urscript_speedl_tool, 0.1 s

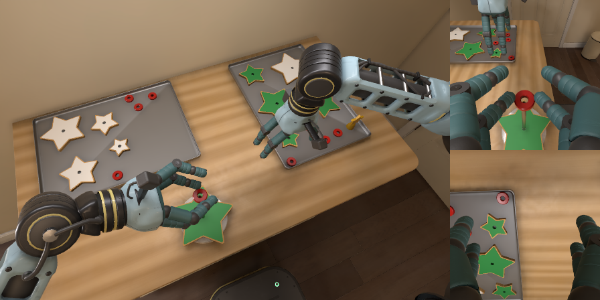R 164 521 296, 0 100 0, -93 0 -37, 112, tips 19 -66 131, 19 66 131, -19 66 131, -19 -66 131. L -28 433 135, 83 44 33, 37 0 -93, 36, tips 19 26 131, 19 -26 131, -19 -20 133, -19 20 133. Base. Camera 668, 3 89 45, 100 -4 0

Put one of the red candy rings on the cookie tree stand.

speedl(in_tool([0.000, 0.000, 0.000, 0.00, 0.00, 0.00]), a=5) # right
rq_move(0) # right
set_thumb([0.000, 0.000, 0.000]) # right
set_index([0.000, 0.000, 0.000]) # right
set_middle([0.000, 0.000, 0.000]) # right
set_ring([0.000, 0.000, 0.000]) # right
speedl(in_tool([-0.028, 0.008, 0.016, 0.00, 0.00, 0.00]), a=5) # left
rq_move(174) # left
set_thumb([0.000, 0.000, 0.000]) # left
set_index([0.000, 0.000, 0.000]) # left
set_middle([0.000, 0.000, 0.000]) # left
set_ring([0.000, 0.000, 0.000]) # left
set_base([0.000, 0.000, 0.00])
